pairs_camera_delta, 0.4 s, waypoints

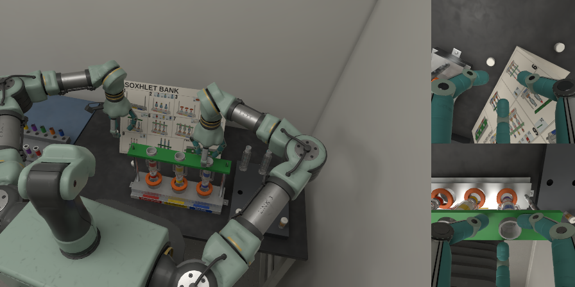R -32 41 989, -11 66 74, 77 52 -36, 43, tips 0 -30 147, 26 15 147, -26 15 147. L -349 -55 1125, -10 67 73, -78 -51 37, 44, tips 0 30 146, 26 -15 146, -26 -15 147. Base. Camera 1008, 10 -67 -74

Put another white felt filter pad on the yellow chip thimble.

R: position x=+28 y=-19 z=-23 rotation rx=-0.4 ry=+2.4 rz=+2.6 grip=+3 thumb thumb_x=+0 thumb_y=+0 thumb_z=+0 index index_x=+1 index_y=+1 index_z=+0 middle middle_x=-1 middle_y=+1 middle_z=+0 | L: position x=-79 y=-25 z=+52 rotation rx=+0.5 ry=-0.1 rz=+0.1 grip=+1 thumb thumb_x=+0 thumb_y=+0 thumb_z=+1 index index_x=-1 index_y=+1 index_z=+0 middle middle_x=+0 middle_y=+0 middle_z=+0 | base forward=+0 left=+0 turn_left=+0.0
